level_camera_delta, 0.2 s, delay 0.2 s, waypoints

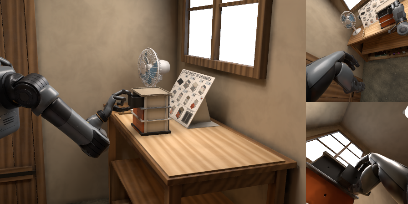R -111 335 1577, 96 -2 29, -2 -100 0, 48, tips 17 12 124, 26 77 124, 6 77 125, -14 43 56. L -716 243 1587, 0 100 0, -61 0 -79, 50, tips 17 -13 123, 27 -80 124, 6 -80 124, -13 -40 67. Base. Camera 1262, 0 21 98, 100 -1 0

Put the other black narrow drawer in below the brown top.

R519501506500500500486t503519497i500492499m500491498r500500500 L499501500499500500501t501499500i500500500m500499500r500500500
